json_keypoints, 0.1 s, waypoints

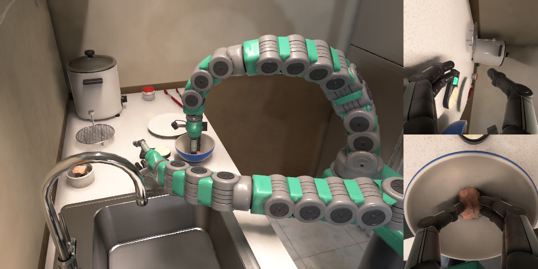R 608 -476 24, 0 0 -100, -42 -91 0, 25, tips 0 -19 142, 12 22 144, -12 24 145. L 816 -476 74, 27 -94 -20, 6 -20 98, 60, tips 0 39 146, 12 -38 147, -12 -38 147. Camera 962 426 718, -33 -78 -53, -92 39 1
{"right": {"points": [608.7, -475.4, 144.3, 617.7, -455.3, 24.3, 598.9, -495.8, 24.4], "thumb": [0.0, -18.9, 141.9], "index": [11.5, 22.1, 144.4], "middle": [-11.5, 23.7, 144.7]}, "left": {"points": [784.0, -363.1, 98.4, 818.7, -483.9, 113.2, 814.2, -468.2, 34.8], "thumb": [0.0, 39.2, 145.8], "index": [11.5, -37.6, 146.9], "middle": [-11.5, -38.3, 146.9]}}

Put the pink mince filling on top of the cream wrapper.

{"right": {"points": [607.2, -475.4, 143.3, 612.2, -466.3, 23.4, 603.8, -484.4, 23.3], "thumb": [0.0, -1.4, 135.6], "index": [11.5, 6.1, 140.4], "middle": [-11.5, 6.6, 140.7]}, "left": {"points": [782.8, -364.2, 99.6, 818.4, -484.8, 113.9, 813.9, -468.6, 35.0], "thumb": [0.0, 39.4, 145.8], "index": [11.5, -37.8, 146.9], "middle": [-11.5, -38.5, 146.9]}}
